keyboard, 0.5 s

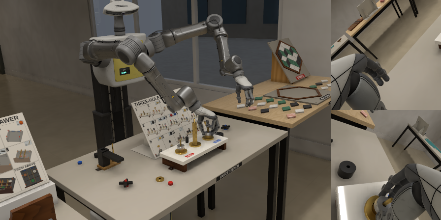R 181 622 1564, 0 100 0, 100 0 0, 25, tips 15 28 134, 27 69 135, 6 68 135, -11 45 61. L 406 545 1791, 0 100 0, -46 0 89, 61, tips 12 -12 134, 25 -90 135, 7 -90 135, -11 -43 71. Base. Camera 717, -2 30 95, 100 6 0

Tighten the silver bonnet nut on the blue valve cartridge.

R> a1 s3 e55 x15 middle 0 1 1 ring -1 2 -1
